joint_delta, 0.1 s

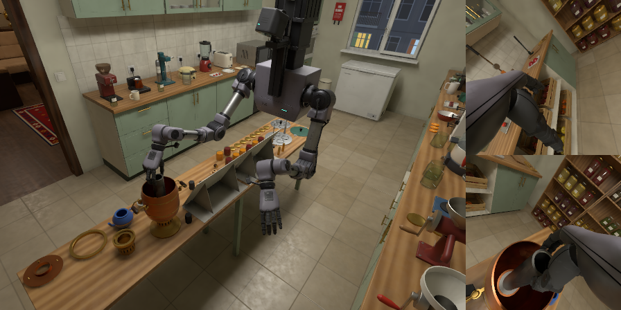R joints 41 3 74 16 -80 -20, 677 -252 342, 0 0 -100, 93 36 0, 54, tips 16 13 124, 24 83 125, 5 82 125, -11 40 66, -27 38 59. L joints 14 5 112 153 88 -158, 539 286 319, 4 25 -97, -83 -53 -17, 96, tips 15 12 123, 26 -105 124, 5 -106 125, -16 -106 122, -40 -102 103. Torso joints 610. Base. Camera 1188 607 1117, -65 -52 -55, -64 77 4

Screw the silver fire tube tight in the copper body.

R498499502497503499497t500498500i500495500m500495500r500500501l500500501 B500500500
